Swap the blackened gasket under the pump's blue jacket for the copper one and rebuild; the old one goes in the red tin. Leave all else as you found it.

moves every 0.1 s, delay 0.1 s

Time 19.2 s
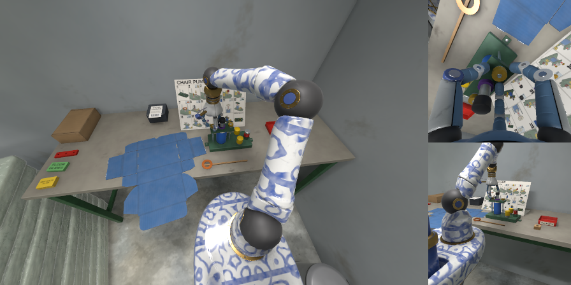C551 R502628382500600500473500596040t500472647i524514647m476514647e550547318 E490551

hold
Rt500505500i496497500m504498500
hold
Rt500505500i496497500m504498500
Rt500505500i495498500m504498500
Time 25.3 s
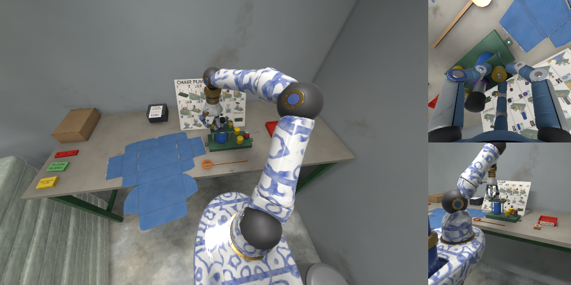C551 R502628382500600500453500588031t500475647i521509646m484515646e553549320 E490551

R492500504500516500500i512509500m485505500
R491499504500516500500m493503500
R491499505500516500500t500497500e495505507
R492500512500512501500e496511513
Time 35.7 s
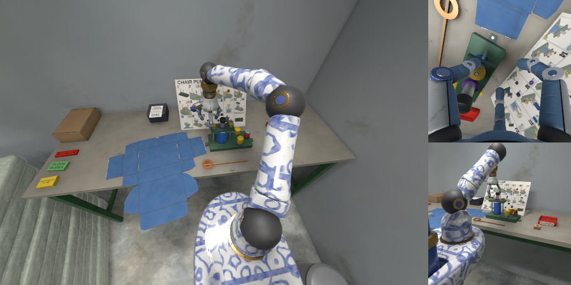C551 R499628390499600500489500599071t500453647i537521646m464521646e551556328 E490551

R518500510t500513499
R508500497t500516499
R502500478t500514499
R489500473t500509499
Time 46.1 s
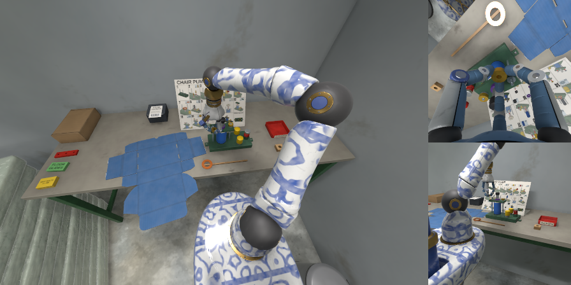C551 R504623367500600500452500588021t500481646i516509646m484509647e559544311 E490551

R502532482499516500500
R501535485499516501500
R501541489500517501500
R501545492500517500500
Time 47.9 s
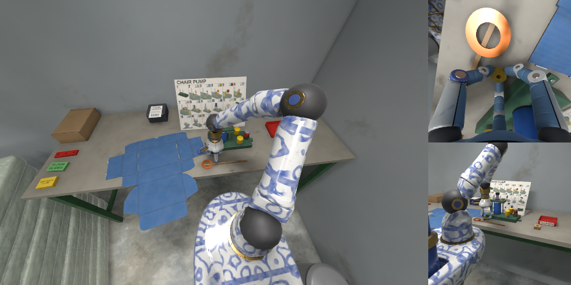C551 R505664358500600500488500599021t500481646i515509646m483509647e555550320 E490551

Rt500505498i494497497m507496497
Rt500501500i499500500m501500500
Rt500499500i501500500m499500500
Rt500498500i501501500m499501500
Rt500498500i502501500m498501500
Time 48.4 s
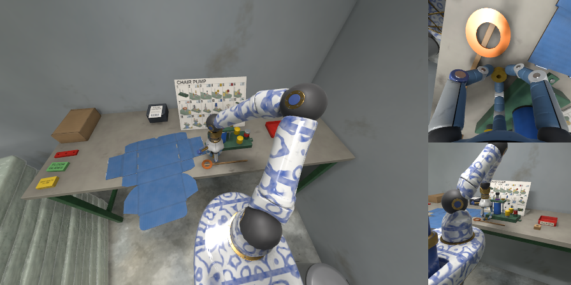C551 R505664358500600500488500599025t500479647i517510647m482510647e555550320 E490551

Rt500497500m498501500
Rt500494500i506503500m494504500
Ri506503500
hold
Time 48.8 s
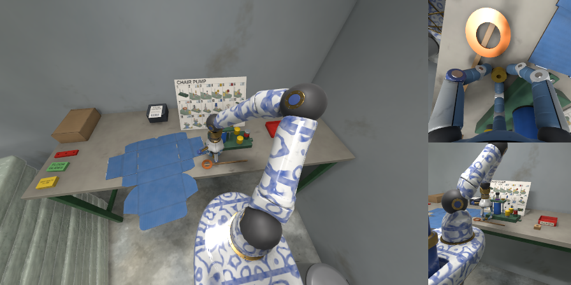C551 R505664358500600500488500599033t500475646i520512646m478512647e555550320 E490551

hold
Ri501501500
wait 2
R500490500
R500478500
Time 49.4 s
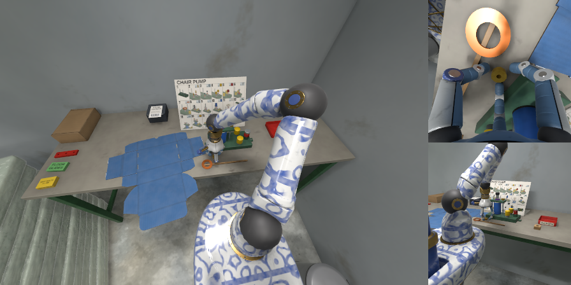C551 R505664358500600500488500599040t500472646i524514647m475514647e555550320 E490551

R501466500
R500458500
R500453499
R500451499500502500500
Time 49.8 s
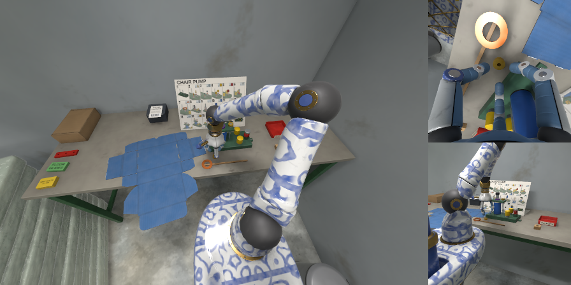C551 R505651358500600500488500599040t500472646i524514647m475514647e557545313 E490551

R502451502500508500500e494483474
R503452504499515500500
R506454509499519500500
R511457514499520500500
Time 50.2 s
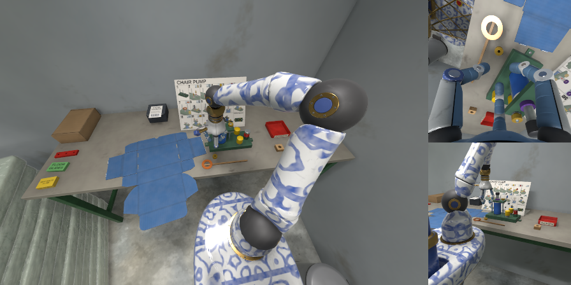C551 R505630359500600500499500600040t500472646i524514647m475514647e555538301 E490551

R514465518500520500500
R516473520500520500500
R520479526500520500500
R524482531500519500500
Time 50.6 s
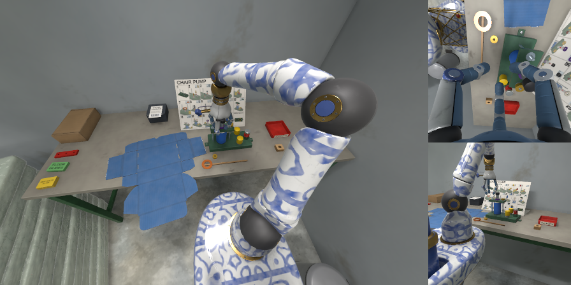C551 R511615366500600500528500596040t500472646i524514647m475514647e554536298 E490551

R526486532500519500500
R524489530500518500500
R518495524500515499500
R513503517501513499500
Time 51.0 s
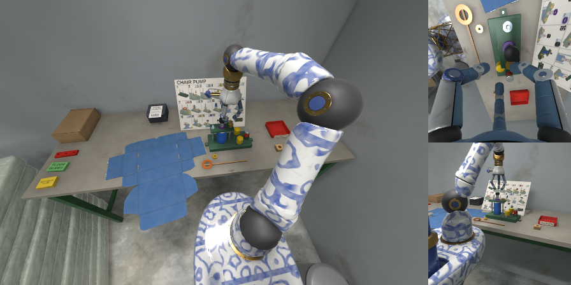C551 R521608379499600499553501584040t500472646i524514647m475514647e556540305 E490551

R508513511501512500500
R506523507501511500500
R504532504500507500500
R501535501e502505506
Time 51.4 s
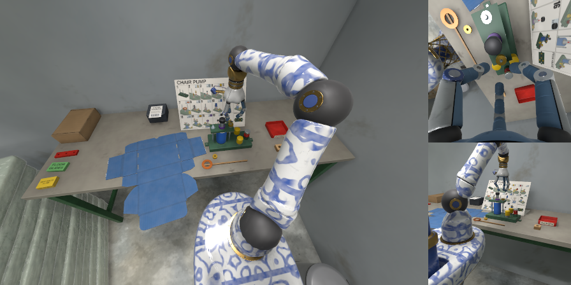C551 R526614384500600500568500573040t500472646i524514647m475514647e557543309 E490551

R500528500
R499519500
R500513500
R500509500
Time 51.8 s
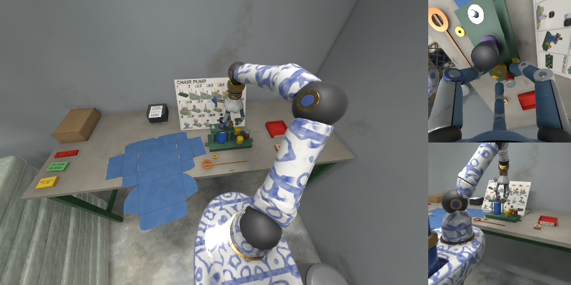C551 R526626384500600500570500572040t500472646i524514647m475514647e558545312 E490551

R500505500
hold
hold
hold
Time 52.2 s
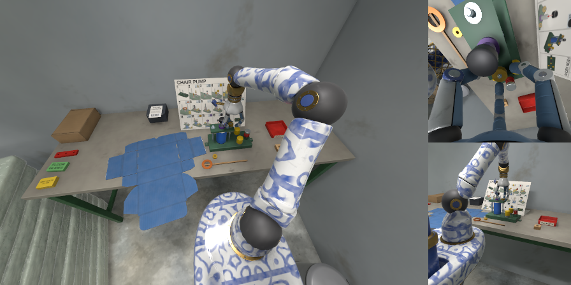C551 R526628385500600500570500572040t500472646i524514647m475514647e558545313 E490551

Rt500505500i496497500m506497499
hold
Rt500505500
Rt500505500i496498500m504498500
Rt500505500i496498500m504498500
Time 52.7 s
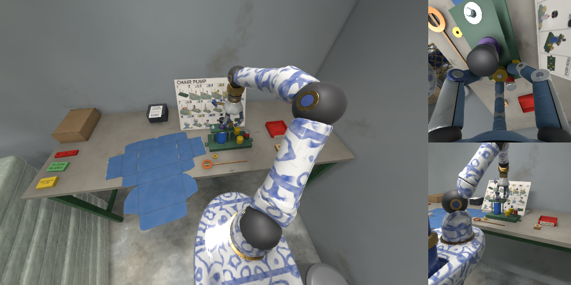C551 R526628384500600500570500572029t500478646i520511647m481511646e558545313 E490551

Rt500505500i496498500m504498500
Rt500499500i496498500m504498500
Rt500504498i495497498m505497498
Rt500513494i485491492m515491492
Rt500521489i476487484m523487484
Rt500522489i474486483m525485483
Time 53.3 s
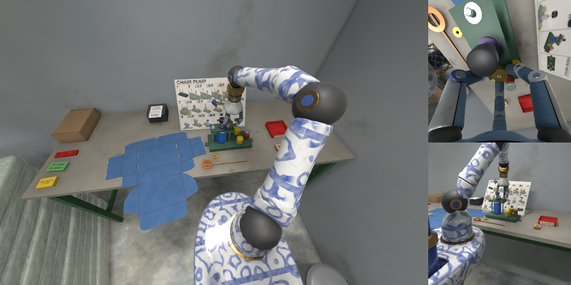C551 R526628384500600500570500572022t500481646i517509647m484509647e558545313 E490551

hold
Rt500520489i476487484
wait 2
R501499500500496500500
R501499500500491500500
R501499500500488500500
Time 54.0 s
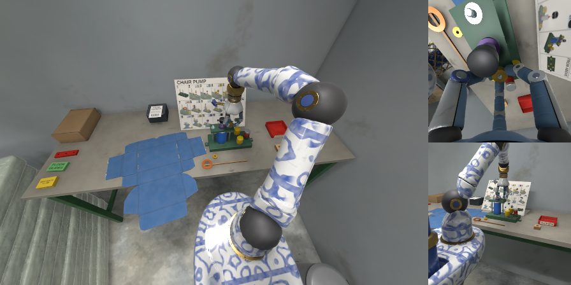C551 R526629384500600500568500573020t500482646i516509646m484509646e559545313 E490551

R501499500501488500500
R501499500501489499500
R501499500500488499500i478484484m527488483
R501499500500488500500
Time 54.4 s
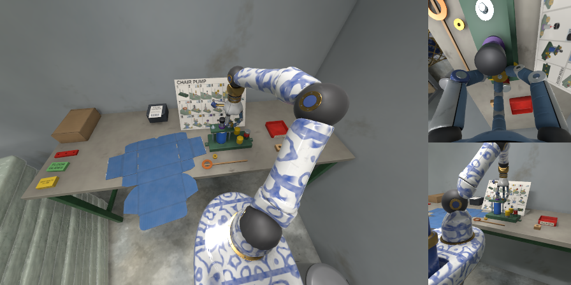C551 R526629384500600500555500584020t500482646i515511646m483507646e560546313 E490551

R501499500500488500500t500517491i482483487m525492486
R500499500500489500500t500519490i480482485m526492485
R500499500500489500500i479480484m527493484
R500499500500488500500t500520490
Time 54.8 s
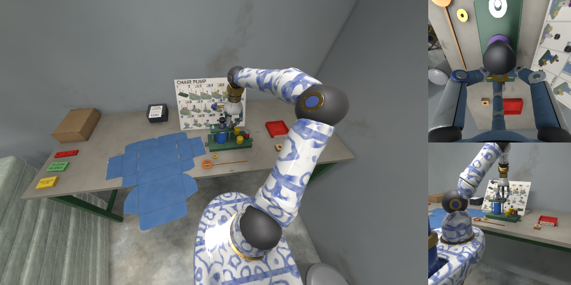C551 R526629384500600500540500592020t500482646i514512646m483505646e561547314 E490551

R500499500500488500500i480479484m528495484
R500498500500488500500i481477484
R500498500500488500500m529497484
R500499501500488500500i482474483m529498484
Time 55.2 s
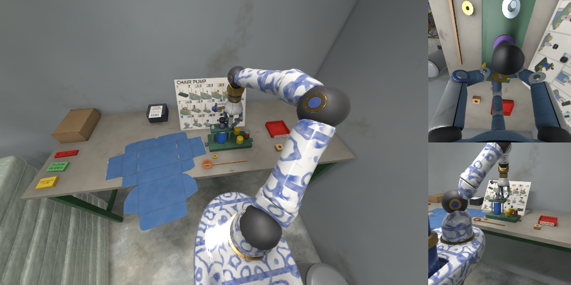C551 R526629384500600500524500597019t500483646i513514646m483503645e563548314 E490551

R500499501500488500500
R500498501501488500500i483472483m530501484
R500498500501489500500e500499499
R499499500500492500500t499519489i484471483m530502484
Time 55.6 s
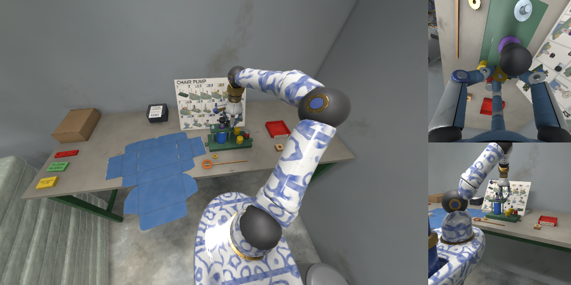C551 R526629384500600500507500600019t500483646i513514646m483503645e565549315 E490551

hold
hold
hold
R495498501500499500500t499514493i479487488m516494490
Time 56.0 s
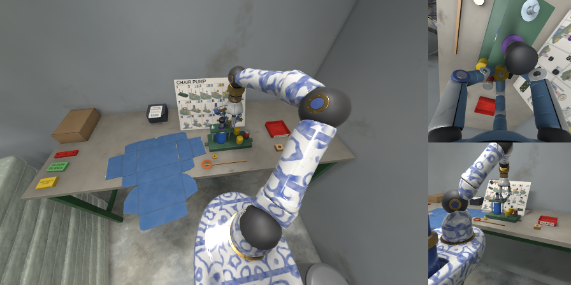C551 R526629384500600500501500600020t500483645i522504646m489510645e564549314 E490551

R493498501500498500500t500504498i490499497m503496498
R492498502501497500500t500499500i497505500m496498501
R492498502501497500500t500499500i499503500m497499500
R492499502500497500500t500500499i501504500m499501499
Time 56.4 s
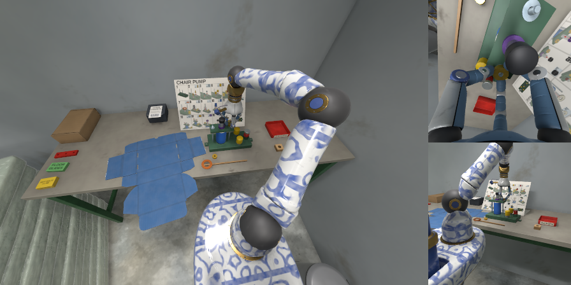C551 R526629385501600500498500600022t500481646i522504646m487509645e564549315 E490551

R493499503500497501500t500500499i503503500m501502499
R493500503500497501500t500497499i505505500m499504499
R494500503500498500500t500490499i508508500m492507499
R495500503500498500500t500482500i512511501m484509500
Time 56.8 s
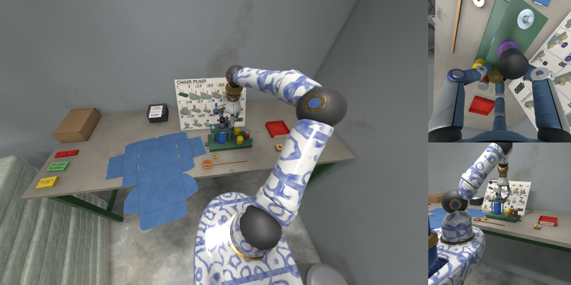C551 R524628386500600500493500600031t500477646i524508646m482513646e564550316 E490551

R496499502500497500500t500482500i514512500m482508500
R496499502500497500500t500489501i508507500m488505501
R495500505500498500500t500496501i503504500m495502501
R495500515i500501500
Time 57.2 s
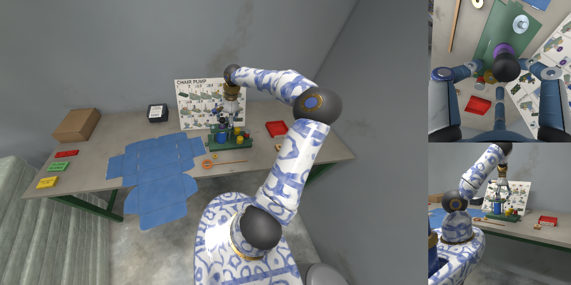C551 R522628387500600500489500599067t500458646i537520647m465521646e563551318 E490551

R496500523t500501500
R504500517
R514499505
R521499502
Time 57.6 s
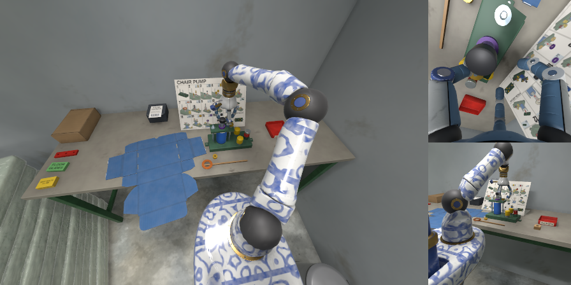C551 R521628393500600499489501599070t500455647i537521647m464521647e561555323 E490551

R524500506t500505499
R520500509t500512499
R513500506t500516499
R505500489t500514499
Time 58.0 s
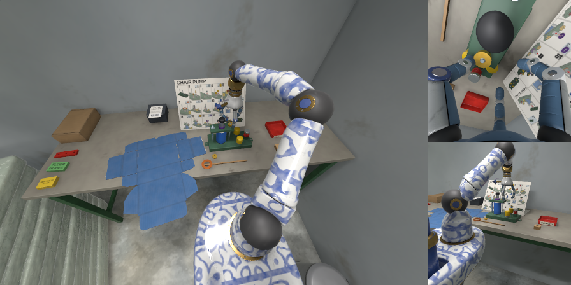C551 R528628395500600500489500599073t500450647i537521647m464521647e564556323 E490551

R497500473t500509499
R483499476
R472499492t500497500
R476500512t500494501
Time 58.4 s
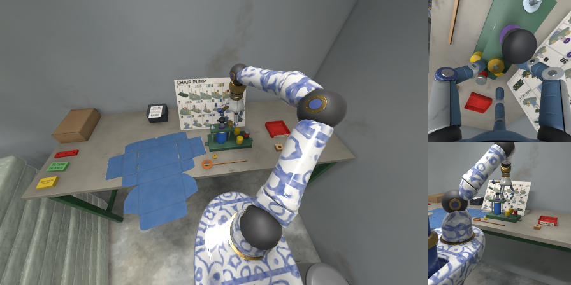C551 R526628388500600501489499599064t500464646i537521647m464521647e565552318 E490551

R489500522
R504500516
R514500505t500499500
R521500502
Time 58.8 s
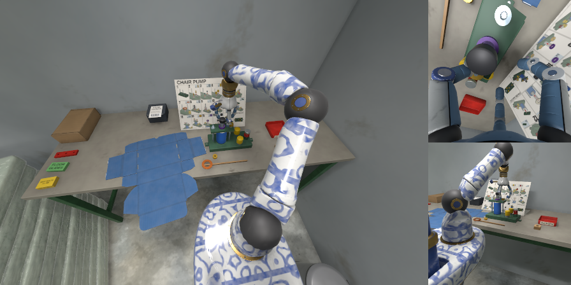C551 R521628393500600500489500599069t500456647i537521647m464521647e561555323 E490551

R524500506t500504499
R520500509t500511499
R513500506t500515499
R506500489t500514498e504490488
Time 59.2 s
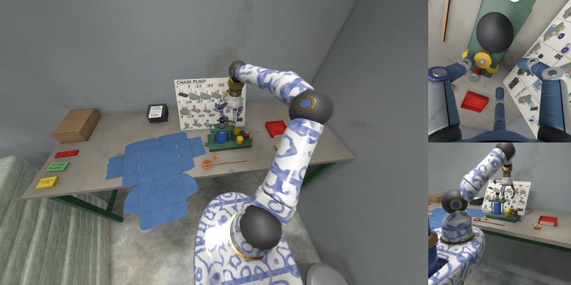C551 R528628395500600500489500599074t500450647i537521647m464521647e564556323 E490551

R498500474t500510498
R483500477t500504499
R472500492t500497501
R475500511t500495501
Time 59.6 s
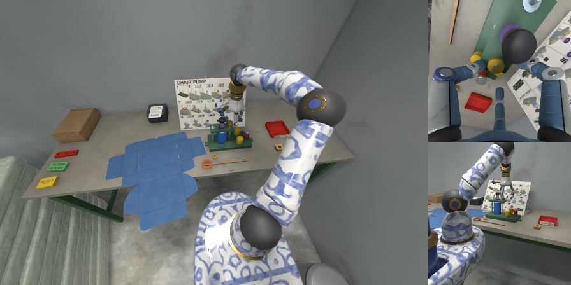C551 R527628388500600501489499599064t500464645i537521647m464521647e565552318 E490551

R488499522t500495501
R504500517
R515500505
R521499502
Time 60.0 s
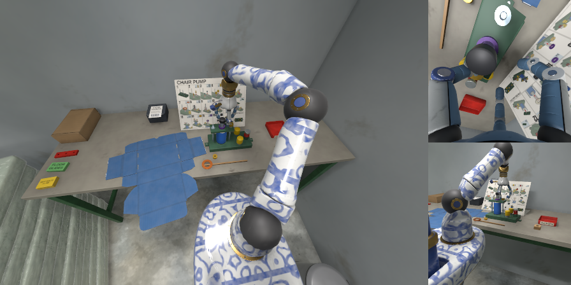C551 R521628393500600500489500599069t500457647i537521647m464521647e561555323 E490551

R525500506
R521501509t500510499
R513501506t500515499
R505500489t500513499
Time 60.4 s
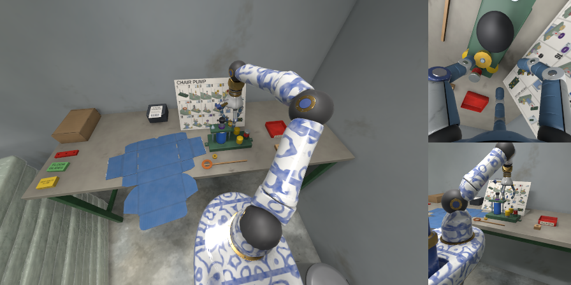C551 R528628395500600500489500599073t500450647i537521647m464521647e564556323 E490551

R498499474t500510499
R483499477
R472500490t500497500
R478501498t500494501
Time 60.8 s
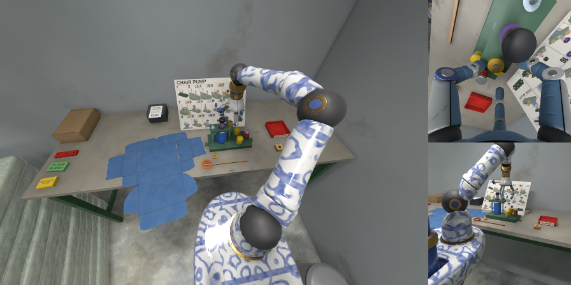C551 R527628388500600501489499599064t500464646i537521647m464521647e565552318 E490551

R492500499
hold
hold
hold
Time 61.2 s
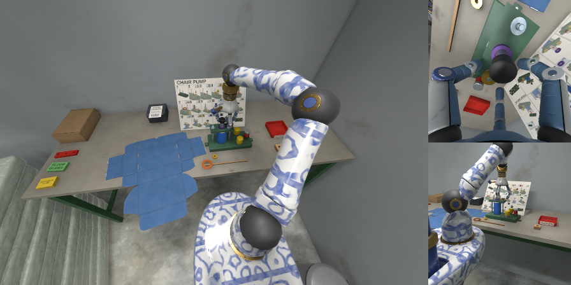C551 R521628387500600500489500599068t500458647i537521647m464521647e563552319 E490551

hold
R498499513
R496499524500499500500
R503501518
R514500505
